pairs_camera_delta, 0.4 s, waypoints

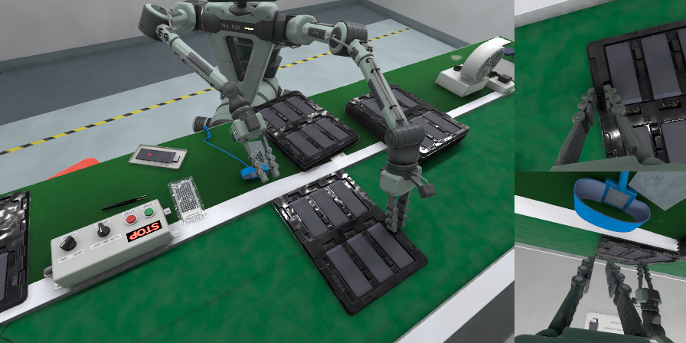R 31 3 727, 40 91 -8, 87 -35 34, 23. L 367 134 705, 17 87 47, -87 35 -33, 16. Camera 631, 2 -65 -76

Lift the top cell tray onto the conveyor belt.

R: position x=-17 y=-41 z=-1 rotation rx=+0.1 ry=+0.5 rz=-0.4 | L: position x=+4 y=+8 z=-4 rotation rx=-3.7 ry=+0.8 rz=-2.1 grip=-16
